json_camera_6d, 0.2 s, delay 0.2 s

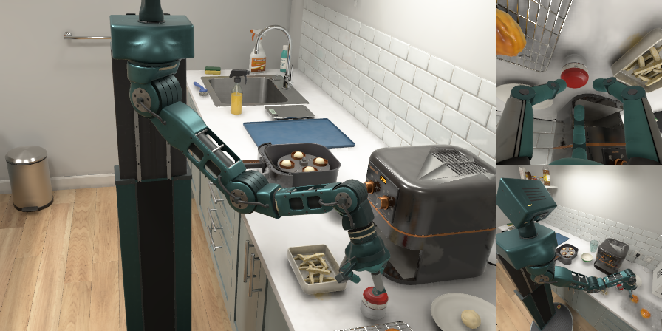R 294 274 1218, 23 70 67, -24 -63 74, 48, tips 0 -32 152, 28 16 152, -28 16 152. Base. Camera 878, 5 -90 -44
{"arm": {"position": [0.294, 0.274, 1.218], "rotation": [-0.941, 0.336, -0.025, -0.244, -0.629, 0.738], "gripper": 0.048, "thumb": [0.000, -0.032, 0.152], "index": [0.028, 0.016, 0.152], "middle": [-0.028, 0.016, 0.152]}, "base": [0.000, 0.000, 0.000]}

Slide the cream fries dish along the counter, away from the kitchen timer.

{"arm": {"position": [0.283, 0.269, 1.215], "rotation": [-0.826, 0.118, 0.551, 0.229, -0.823, 0.519], "gripper": 0.042, "thumb": [0.000, -0.030, 0.152], "index": [0.027, 0.015, 0.152], "middle": [-0.026, 0.015, 0.152]}, "base": [0.000, 0.000, 0.000]}
